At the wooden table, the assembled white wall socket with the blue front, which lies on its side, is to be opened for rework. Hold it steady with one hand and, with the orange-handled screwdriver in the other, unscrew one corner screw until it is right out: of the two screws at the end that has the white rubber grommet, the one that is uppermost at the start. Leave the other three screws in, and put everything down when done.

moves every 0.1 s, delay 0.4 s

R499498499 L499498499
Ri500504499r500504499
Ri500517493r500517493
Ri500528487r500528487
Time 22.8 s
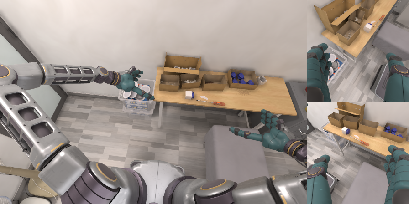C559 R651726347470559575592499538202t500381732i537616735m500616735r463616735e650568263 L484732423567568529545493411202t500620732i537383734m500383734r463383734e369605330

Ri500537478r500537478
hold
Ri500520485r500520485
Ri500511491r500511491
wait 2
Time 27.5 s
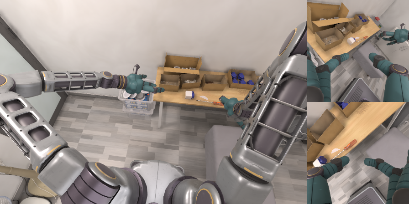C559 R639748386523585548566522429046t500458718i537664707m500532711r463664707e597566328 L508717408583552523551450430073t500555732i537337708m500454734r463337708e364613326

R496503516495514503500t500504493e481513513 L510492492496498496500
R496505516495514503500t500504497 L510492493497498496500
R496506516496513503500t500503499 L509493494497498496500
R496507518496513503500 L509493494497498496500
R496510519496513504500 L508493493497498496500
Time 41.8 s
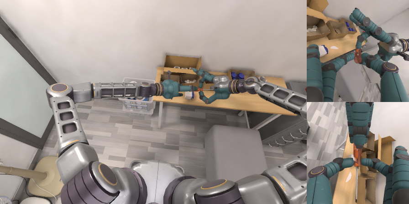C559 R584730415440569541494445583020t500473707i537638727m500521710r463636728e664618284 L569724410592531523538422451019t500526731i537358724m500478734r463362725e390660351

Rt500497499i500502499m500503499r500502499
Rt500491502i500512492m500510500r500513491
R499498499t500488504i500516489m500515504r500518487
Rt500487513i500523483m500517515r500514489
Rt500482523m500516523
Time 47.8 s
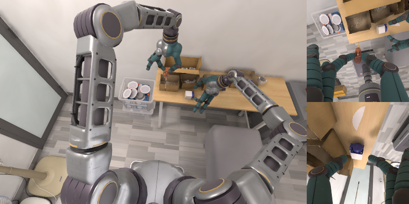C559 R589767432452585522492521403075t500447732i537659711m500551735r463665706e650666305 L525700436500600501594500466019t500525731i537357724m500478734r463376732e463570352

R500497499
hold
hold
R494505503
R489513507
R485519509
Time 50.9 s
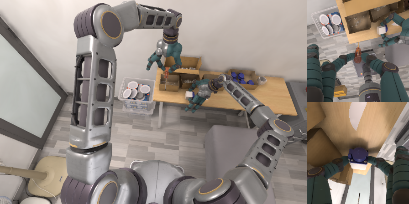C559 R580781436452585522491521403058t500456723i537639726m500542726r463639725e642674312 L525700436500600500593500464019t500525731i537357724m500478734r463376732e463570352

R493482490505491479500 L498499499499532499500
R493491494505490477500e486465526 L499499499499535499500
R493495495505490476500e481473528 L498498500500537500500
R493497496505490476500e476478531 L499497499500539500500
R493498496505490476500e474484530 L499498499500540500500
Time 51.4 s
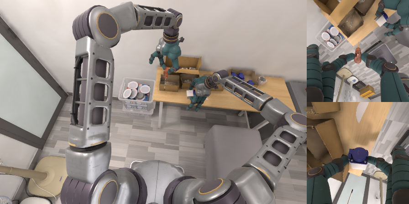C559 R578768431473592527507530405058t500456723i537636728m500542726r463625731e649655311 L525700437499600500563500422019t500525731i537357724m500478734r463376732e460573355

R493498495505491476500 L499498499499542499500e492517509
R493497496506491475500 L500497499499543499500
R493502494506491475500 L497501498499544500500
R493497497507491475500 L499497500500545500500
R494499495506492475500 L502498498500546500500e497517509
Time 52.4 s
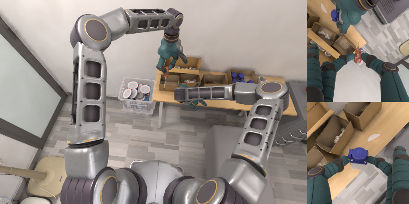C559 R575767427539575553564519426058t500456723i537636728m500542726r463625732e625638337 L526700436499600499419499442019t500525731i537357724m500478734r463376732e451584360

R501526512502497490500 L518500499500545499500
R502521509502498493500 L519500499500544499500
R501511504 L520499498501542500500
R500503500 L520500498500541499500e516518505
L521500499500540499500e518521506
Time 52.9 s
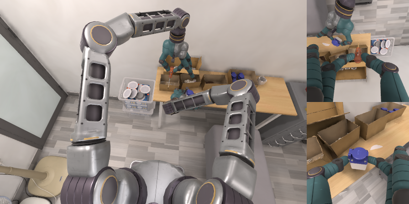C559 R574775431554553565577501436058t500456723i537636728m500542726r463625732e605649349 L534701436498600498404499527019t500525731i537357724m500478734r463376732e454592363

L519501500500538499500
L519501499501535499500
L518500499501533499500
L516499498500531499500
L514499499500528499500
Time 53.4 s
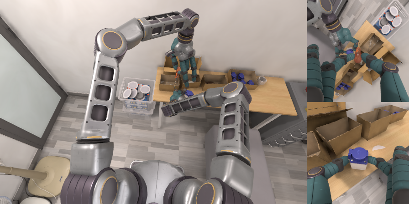C559 R575780433556550567577498437058t500456723i537636728m500542726r463625732e599655350 L545702437497600497453501588019t500525731i537357724m500478734r463376732e462600366

L513500499500525499500
L510499499501521499500e510513502
Rt500514496m500474490 L505499499501512499500e505510502
hold
hold
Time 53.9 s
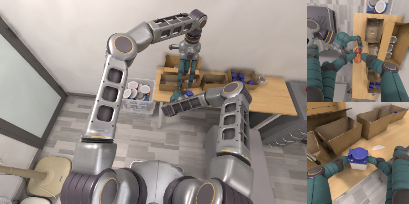C559 R575780433555550566577498437058t500456723i537636728m500542726r463625732e599655350 L555703437497600498512503599019t500525731i537357724m500478734r463376732e471605367

L499497498500500499500
L499497499
hold
hold
R499500499 L498498498501501500500
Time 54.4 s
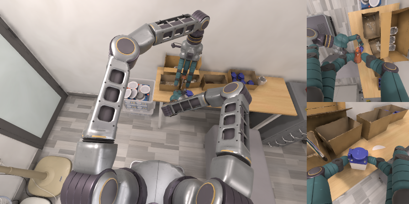C559 R575780433555550566577498437058t500456723i537636728m500542725r463625732e599655350 L557703437497600498527502596019t500525731i537357724m500478734r463376732e473607367

R500502499
R500503499 L499498499500500500500
R499503499 L499498499
R499503499
R499503499
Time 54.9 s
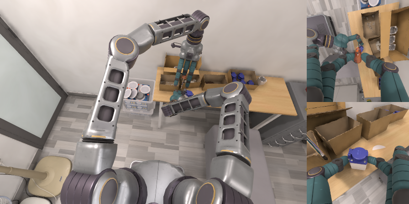C559 R574781433555550566577498437058t500456723i537636728m500542725r463625732e599655350 L557703437497600499528502596019t500525731i537357724m500478734r463376732e472607367

R499502499
R499498499
hold
hold
hold
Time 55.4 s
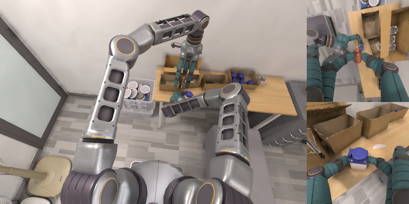C559 R575783433556550566577498437058t500456723i537636728m500542725r463625732e598658350 L557703437497600499528502596019t500525731i537357724m500478734r463376732e473607367

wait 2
R499499499 L507501496
L516504494
R499500499 L522507492
L523508492
L518510494
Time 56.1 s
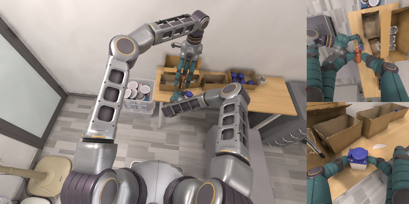C559 R575783433555550566577498437058t500456723i537636728m500542725r463625732e598657350 L557703437497600499528502596019t500525731i537357724m500478734r463376732e473607367

L512511495
L505511497
L501509498
L499504499
L498500499501500499500
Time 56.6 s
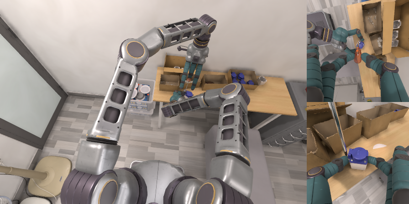C559 R574783433555550566577499437058t500456723i537636728m500542725r463625732e598658350 L567708434497600498528503596019t500525731i537357724m500478734r463376732e482611367

hold
hold
L501501500
L502504501
L502506501
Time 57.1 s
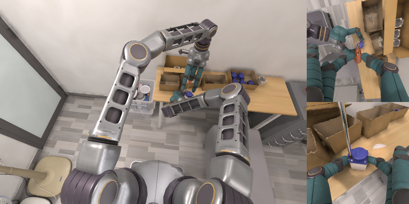C559 R575783433555550566577499437058t500456723i537636728m500542725r463625732e598658350 L569713434497600499528502596019t500525731i537357724m500478734r463376732e483613367

L501505500
L500504499
L498503499
L498503499
L498503499
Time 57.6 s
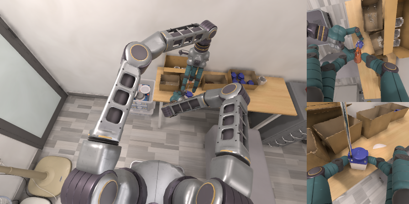C559 R575783433555550567577499437058t500456723i537636728m500542725r463625732e598658350 L570715435497600499528502596019t500525731i537357724m500478734r463376732e484614367

L499503499
L499503499
hold
hold
R499499499 L499503498500477500500e512495497
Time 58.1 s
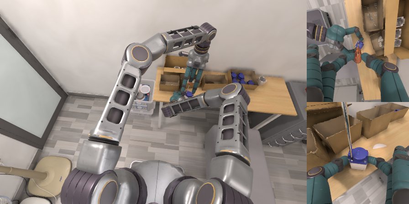C559 R575783433555550567577499437058t500456723i537636728m500542725r463625732e598658350 L570718435497600499528502596019t500525731i537357724m500478734r463376732e485616367

L499504498500454501500e521481490
L498504498500446501500e525475487
L498504499500446500500e527476486
R499499499 L497504500500447500500e525482487
L496504500500449501500e518492491
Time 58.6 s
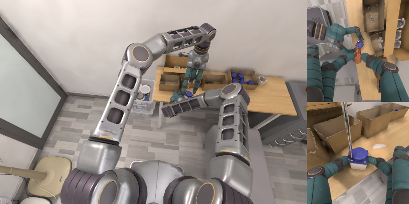C559 R575783433555550567577499437058t500456723i537636728m500542725r463625732e599658350 L571718435498600499515502599019t500525731i537357724m500478734r463376732e486614366

L497504499500450501500e511498495
L497504498500451501500e509500497
L497504498500463501500e507501498
L497504498500483500500e505505501
hold
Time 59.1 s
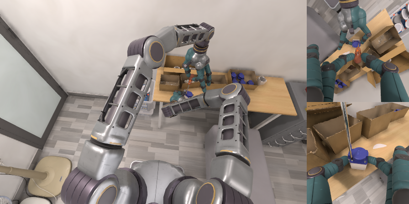C559 R575783434555550567578499437058t500456723i537636728m500542725r463625732e598658351 L570718435501600498425502566019t500525731i537357724m500478734r463376732e496599360

hold
L498504498500497501500
L499504497500480501500
L499504497499461500500
L498504497499450500500
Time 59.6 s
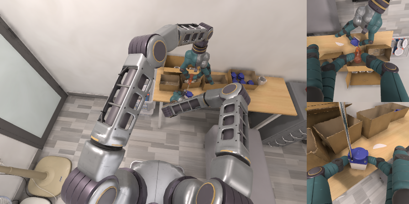C559 R575783433555550567578499437058t500456723i537636728m500542725r463625732e599657350 L570717435502600498402502519019t500525731i537357724m500478734r463376732e497596358

L499504497500448501500
L499504496500448501500
L499504497499448500500
L498503498499448500500
L498503499499449501500
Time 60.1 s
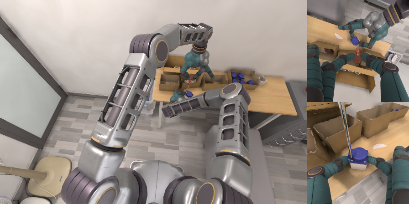C559 R575783433555550567578499437058t500456723i537636728m500542725r463625732e599657350 L571717435503600499404503471019t500525731i537357724m500478734r463376732e499593356

L499503498500461501500
L499503498500482500500
L498503498500496500500
hold
hold
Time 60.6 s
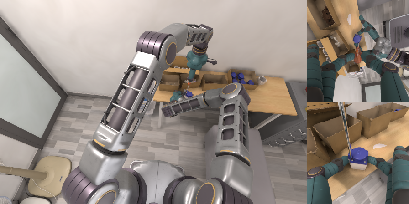C559 R575783433555550567577499437058t500456723i537636728m500542725r463625732e599657350 L571717435503600502471502404019t500525731i537357724m500478734r463376732e506589351

L498504498500479500500
L498504498500457500500
L498504498499449500500
L499504498499449500500
L498504499500449501500
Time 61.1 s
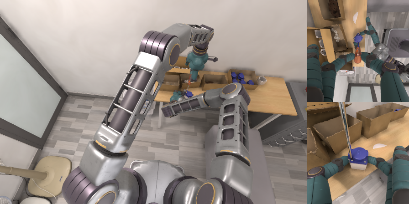C559 R575783433555550567577499437058t500456723i537636728m500542725r463625732e598657350 L571717435503600502488503401019t500525731i537357724m500478734r463376732e507588349

L498504498500449501500
L498505498500448500500
L497505499500448500500
L498505498500462501500
L498505498500483501500
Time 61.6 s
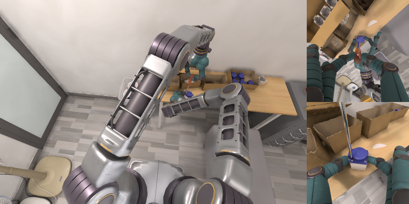C559 R575783433555550567577499437058t500456723i537636728m500542725r463625732e598657350 L571717435501600503570502429019t500525731i537357724m500478734r463376732e515588345

hold
L498505498
hold
L498503498
L498500498500500500500
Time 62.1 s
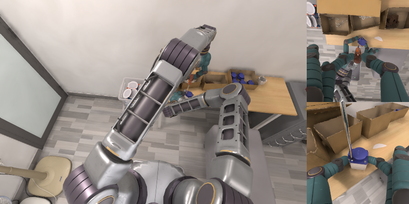C559 R575783433555550567578499437058t500456723i537636728m500542725r463625732e598657351 L571717436498600503600502495019t500525731i537357724m500478734r463376732e522590342

L498499498500513500500
L499499498500534500500
L499499498500548499500
L499498498499551499500
L499498498499551499500
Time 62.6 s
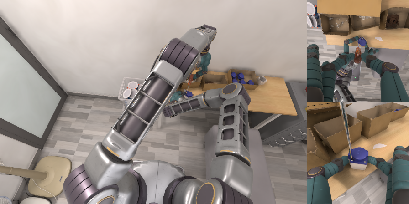C559 R574783433555550567578499437058t500456723i537636728m500542725r463625732e598657350 L571717435498600503600502494019t500525731i537357724m500478734r463376732e522590341

L500499498499550499500
L498498498500550500500
L498498498499550500500
L498498498499550499500
L497499499499550499500
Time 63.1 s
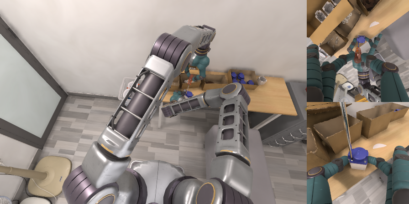C559 R575783433555550566577499437058t500456723i537636728m500542725r463625732e598657350 L571717435501600504562503422019t500525731i537357724m500478734r463376732e515587344

L498498499499550500500
L498498499500550500500
L498499498500550500500
L498498498500550500500
L498498499499550500500
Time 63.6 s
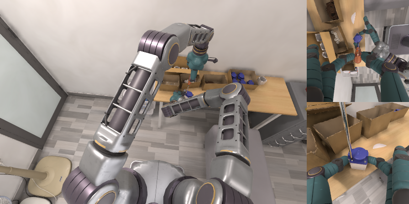C559 R574783433555550566577499437058t500456723i537636728m500541725r463625732e598657350 L571717434503600502470503405019t500525731i537357724m500478734r463376732e505587350

L497498500500550500500
L498499500500550500500
L498498499500549500500
L498499499500549500500
L498498500501550499500
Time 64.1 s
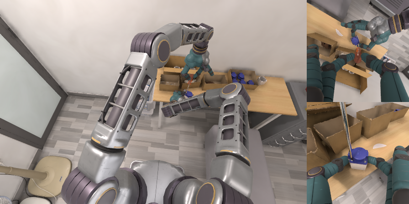C559 R574783433555550566577499437058t500456723i537636728m500541725r463625732e598657350 L571717434503600499404502472019t500525731i537357724m500478734r463376732e499592355

L499498499501550499500
L499498499501550500500
L499499499500550500500
L499498500500550500500
L498498500501550499500
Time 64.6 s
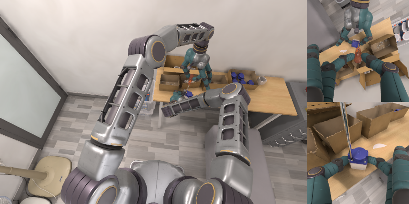C559 R574783433555550566577499437058t500456723i537636728m500541725r463625732e598657350 L570717434500600497422502563019t500525731i537357724m500478734r463376732e496598358

L499499499501542499500
L499500499500522499500
L500501499
L499501499
hold
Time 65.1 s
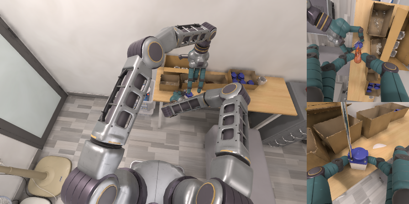C559 R574783433555550566577499437058t500456723i537636728m500541725r463625732e598657350 L570717435497600498509502600019t500525731i537357724m500478734r463376732e494602360

hold
L498502499500478500500
L498503498500456500500
Rt500513496m500474489 L499503498500448500500
L499503498500447501500
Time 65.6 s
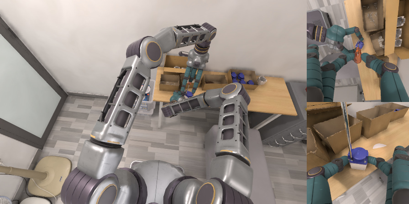C559 R575783433555550566577499437058t500456723i537636728m500541725r463625732e598657350 L570717435497600499529502596019t500525731i537357724m500478734r463376732e494602361

L498503498500447501500
L498503498500448501500
L498503498500448501500
L498504498500448500500e505501500
L499504497500448500500
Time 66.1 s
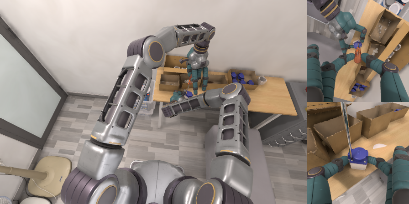C559 R575783433555550567578499437058t500455723i537636728m500541725r463625732e599657350 L570717435499600498460502591019t500525731i537357724m500478734r463376732e496600360

L498504498499448500500
L499504497499448500500
L499504498499448501500
L499504498499448501500
L499504498500448500500
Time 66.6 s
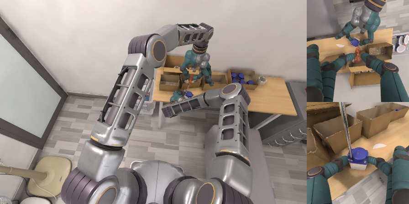C559 R575783433555550567578499437058t500455723i537636728m500541725r463625732e599658350 L571718435502600499402502518019t500525731i537357724m500478734r463376732e497595357

L499504498500448500500
L498503498499448500500
L499504498499448500500
L499504499500448501500
L499504499500448501500
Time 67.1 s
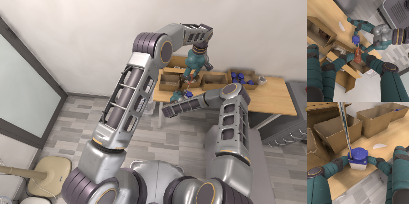C559 R575783433555550567578499437058t500455723i537636728m500541725r463625732e598658350 L571718435503600501430503428019t500525731i537357724m500478734r463376732e502590353

L499504498500449500500
L498504498500449500500
L498504499500449500500
L498504499500449500500
L499505498500448500500
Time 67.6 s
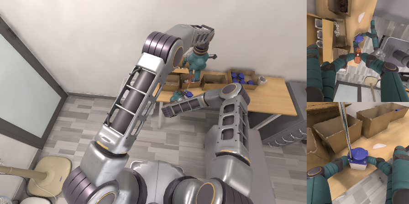C559 R575783433555550567577499437058t500455723i537636728m500541724r463625732e598658351 L571718435502600503521502402019t500525731i537357724m500478734r463376732e511588348

L498505498500448501500
L498505498500463501500
hold
L498504498500497500500
L498504498
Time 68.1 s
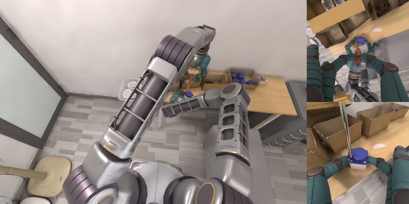C559 R575783433555550567578499437058t500455723i537636728m500541725r463625732e598658350 L571717436500600503593502462019t500525731i537357724m500478734r463376732e519589343

hold
L498503498
L498500498500500500500
L498499498500515499500
L498500498500536499500
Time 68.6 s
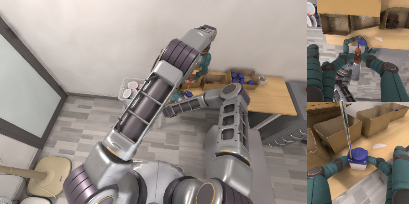C559 R575783433555550567578499437058t500455723i537636728m500541724r463625732e598658351 L571717436498600503600502494019t500525731i537357724m500478734r463376732e522591341

L498500498500548499500
L498499498500551499500
L498499499499551499500
L498499498499551500500
L498499498499550500500
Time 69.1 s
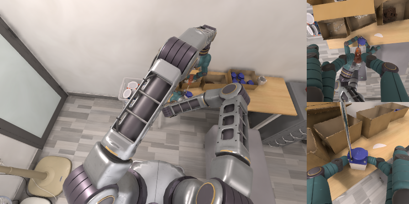C559 R574783433555550567577499437058t500455723i537636728m500541724r463625732e598658350 L571717435499600504595502468019t500525731i537357724m500478734r463376732e520589342

L498499497499550499500
L498499498499550499500
L497499499499550500500
L498499499500550500500
Rt500515496m500476491 L498499498500550499500
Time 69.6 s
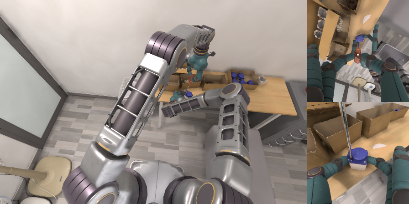C559 R574783433555550567577499437058t500455723i537636728m500540724r463625732e598657350 L571717435501600503526503403019t500525731i537357724m500478734r463376732e511587347

L498499498499550500500
L497499499499549500500
L498499500500549500500
L498499500500550500500
L498499499500550500500
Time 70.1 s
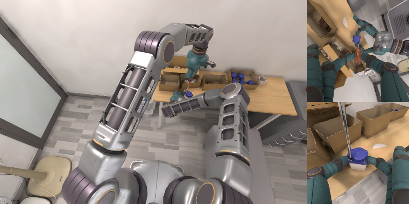C559 R574783433555550567577499437058t500454723i537636728m500540724r463625732e598657350 L571717434503600501434503425019t500525731i537357724m500478734r463376732e502589352

L498499499500550499500
L498499499500550499500
L498499500501550500500
L499499499501550500500
L499499499501550499500
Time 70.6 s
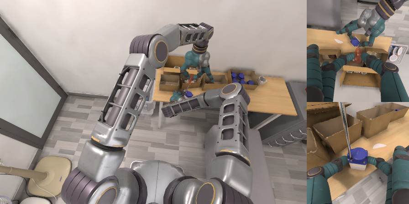C559 R574783433555550566577499437058t500454723i537636728m500540724r463625732e598657350 L570717434501600497401502512019t500525731i537357724m500478734r463376732e498595357

L499499500500550499500
L499499500500550500500
L499499499500550500500
L499500499501540499500
L498504499501520499500
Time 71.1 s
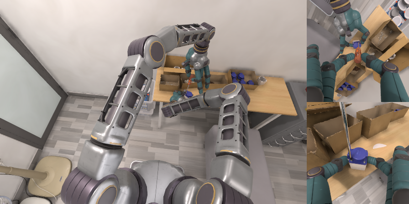C559 R574783433555550566577499437058t500454723i537636728m500540724r463625732e598657350 L570717434499600498454502589019t500525731i537357724m500478734r463376732e495600359

L499505499500504499500
hold
hold
hold
L498505498500477500500
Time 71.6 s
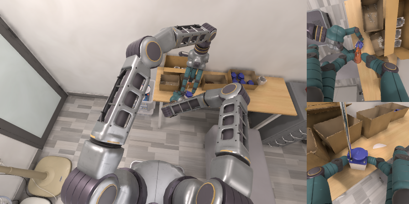C559 R575783433555550566577499437058t500454723i537636728m500540724r463625732e598658350 L570718435497600500529501596019t500525731i537357724m500478734r463376732e494602361

L497505498500456500500
L498505498500448500500
L498505498500447501500
L498505497500447501500e506505500
L498505497500447501500e505503499
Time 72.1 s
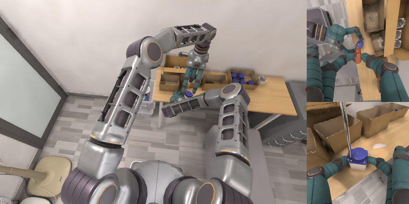C559 R575783433555550567577499437058t500454723i537636728m500540724r463625732e598658351 L570718435498600499517502599019t500525731i537357724m500478734r463376732e494602361

L498505497499447500500
L499505497499448500500
L498505497500448501500
L498504498500448501500
L499504498499448500500
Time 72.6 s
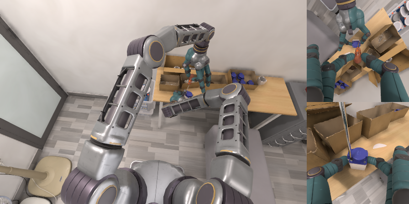C559 R575783433555550567578499437058t500454723i537636728m500540724r463625732e599658350 L570718435500600498428501569019t500525731i537357724m500478734r463376732e496599359

L499504498499448500500
L499504498499448500500
L499504498500449501500
L498504498500449501500
L498504498500448500500
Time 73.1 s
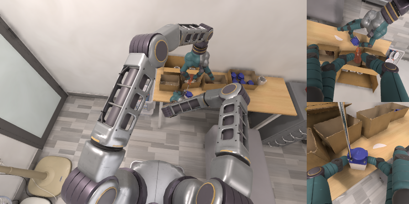C559 R575783433555550567577499437058t500454723i537636728m500540724r463625732e598658351 L571718435503600499402503478019t500525730i537357724m500478734r463376732e499593356

L498505498499448500500
L498505498499448500500
L499505499500448500500
L499505498500448500500
L498505498500448500500
